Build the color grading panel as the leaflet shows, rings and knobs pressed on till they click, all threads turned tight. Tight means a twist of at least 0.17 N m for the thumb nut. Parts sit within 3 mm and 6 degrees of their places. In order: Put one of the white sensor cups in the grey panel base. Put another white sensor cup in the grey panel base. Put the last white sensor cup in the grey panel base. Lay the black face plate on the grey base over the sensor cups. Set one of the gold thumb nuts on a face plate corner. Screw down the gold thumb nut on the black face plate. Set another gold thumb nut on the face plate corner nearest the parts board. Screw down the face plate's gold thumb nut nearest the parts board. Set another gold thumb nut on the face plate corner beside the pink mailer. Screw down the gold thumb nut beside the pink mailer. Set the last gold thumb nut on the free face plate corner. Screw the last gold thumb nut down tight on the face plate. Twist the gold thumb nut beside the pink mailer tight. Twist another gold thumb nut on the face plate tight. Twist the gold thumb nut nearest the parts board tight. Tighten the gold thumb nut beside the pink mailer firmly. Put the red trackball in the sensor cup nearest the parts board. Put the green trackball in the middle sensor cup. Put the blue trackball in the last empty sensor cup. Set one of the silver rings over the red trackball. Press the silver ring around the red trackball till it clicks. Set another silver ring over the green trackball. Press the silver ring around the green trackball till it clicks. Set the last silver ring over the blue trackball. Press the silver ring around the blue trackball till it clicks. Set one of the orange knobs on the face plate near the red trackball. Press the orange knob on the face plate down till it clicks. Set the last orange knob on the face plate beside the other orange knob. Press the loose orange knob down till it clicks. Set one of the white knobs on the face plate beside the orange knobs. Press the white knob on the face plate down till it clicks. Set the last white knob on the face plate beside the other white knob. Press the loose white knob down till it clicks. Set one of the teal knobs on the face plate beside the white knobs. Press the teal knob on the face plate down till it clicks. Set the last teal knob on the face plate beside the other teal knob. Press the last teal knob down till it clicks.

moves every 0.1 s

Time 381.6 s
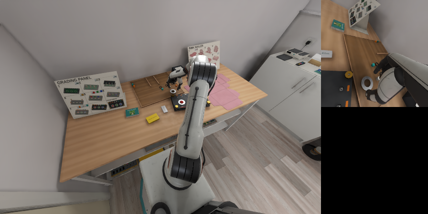C552 R532667442499600501407498538043t521523677i521611678m509562605r486557594l470556585e542566341

hold
hold
R499504497
R498510496
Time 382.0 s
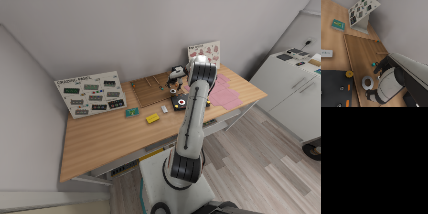C552 R532669442499600501407499538043t521523677i521611678m509562605r486557594l470556585e542566341

R498515496
R499516497
R500514498500500499500
R500511498
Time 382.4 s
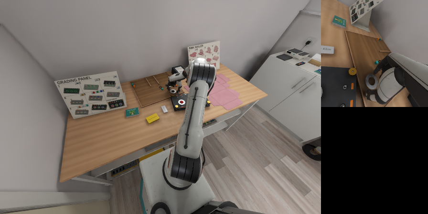C552 R532676441499600500408499538043t521523677i521611678m509562605r486557594l470556585e542568342

R499505499500500500500
hold
R500500499
Rt501500500
Rt501508500i500495500
Rt501514500i500489500
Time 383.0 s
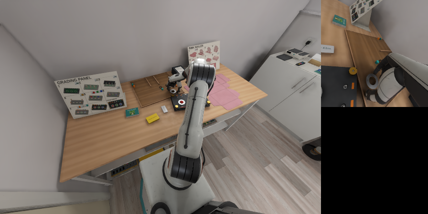C552 R532676441499600500407499538041t521523677i521610678m509562605r486557594l470556585e542569343

Rt500513500i500488500
Rt500506500i500493500
Rt500503499i500497499m500500499r500501499l500500498
Rt500504499i501497499m500499495r500500496l501500496
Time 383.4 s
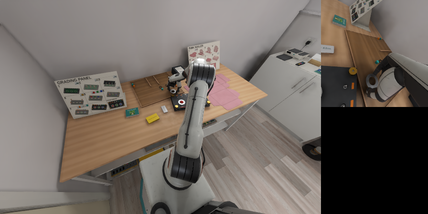C552 R532676441500600500408499538032t521529677i521604678m509562604r486557593l470556584e542569343

Rr500500496
Rt500507499i500494499m500500495r500500496l501501496
Rm500500496r500500496l500501496
Rm500500496r500501496
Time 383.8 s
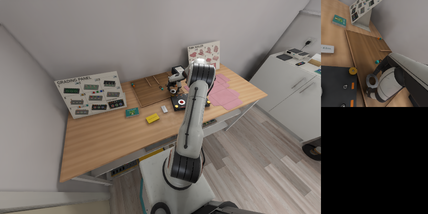C552 R532676441500600500408500538031t521530677i521603678m509561597r486557587l470557578e542569343

Rm500501497l500501497
Rm500501497r499502498
hold
hold
R500499498
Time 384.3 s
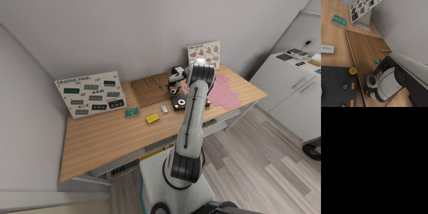C552 R532676441500600500408500538032t521530677i521603678m509562594r486559585l469558576e542569343

hold
R500499499
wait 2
R500494499
R501487498
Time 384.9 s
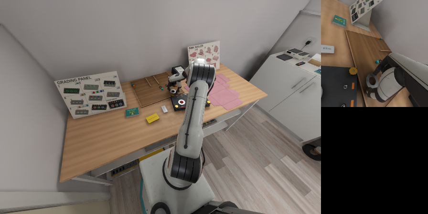C552 R532676441499600500408499538032t521530677i521603678m509562594r486559585l469558576e542568342

R505475496500502500500
R511467492500504500500
R521464486500505500500
R530469480500506500500
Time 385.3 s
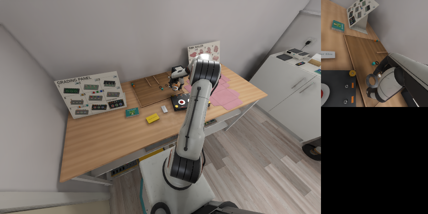C552 R537664438499600501409499542032t521530677i521603678m509562594r486559585l469558576e543561336

R538478476499507500500
R541486474499508500500
R542493473499508500500
R543497472499507500500
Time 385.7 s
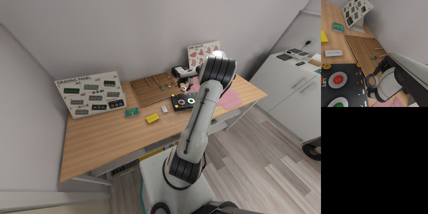C552 R554657427499600501415499553032t521530677i521603678m509562594r486559585l469558576e548553326

R543499472499507500500
R543500472499507499500
R543501473500507499500
R541503473500507499500
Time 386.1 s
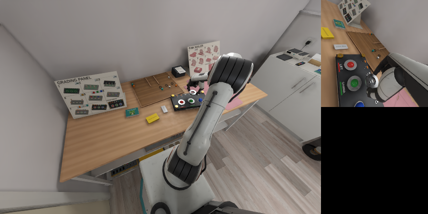C552 R573657416499600501421498562032t521530677i521603678m509562594r486559585l469558576e553550319

R538506475499507500500
R532509479499507500500
R520511486499506499500
R509509493499504499500
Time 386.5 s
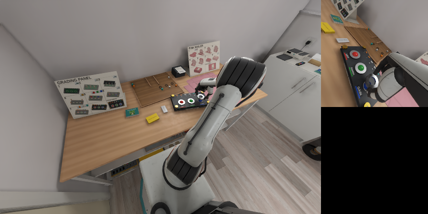C552 R587661407499600501428498570032t521530677i521603678m509562594r486559585l469558576e558550315

R502505498499502499500
R500502499
hold
hold
hold
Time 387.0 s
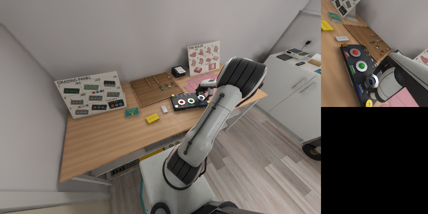C552 R588662406499600500430499571032t521530677i521603678m509562594r486559585l469558576e558550315

hold
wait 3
R499503500
R499507501
R500511501
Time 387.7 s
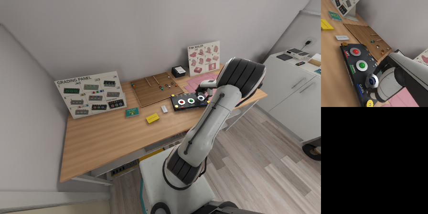C552 R588665407499600500430500571032t521530677i521603678m509562594r486559585l469558576e559551316

R500512500
R499509499501500500500
R499506499t499505499i501495499r500501499
Rt500502500i501498500r500500499
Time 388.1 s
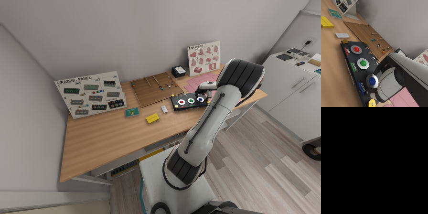C552 R588669407499600501429499571032t521529677i521603678m509562594r486559584l469558576e560552317

R499500500t501500500i500501500r500499500
Rt500499500i499502500r500500501
Rt500498500i499503500
Rt500498500i500503500
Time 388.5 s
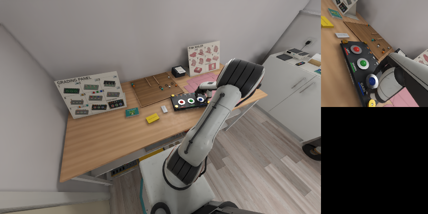C552 R588669407499600501430499571035t521528677i520605678m509562594r486559585l469558576e560552317

Rt500497500i500503500
Rt500497500
hold
Rt500498500
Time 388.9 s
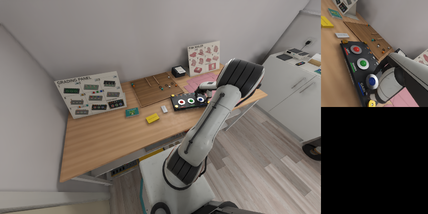C552 R588669407499600501429499571039t521525677i521608678m509562594r486559585l469558576e560552317

hold
hold
R500496499
R500493499t500503500i501497500m499499512r500498509l501498509
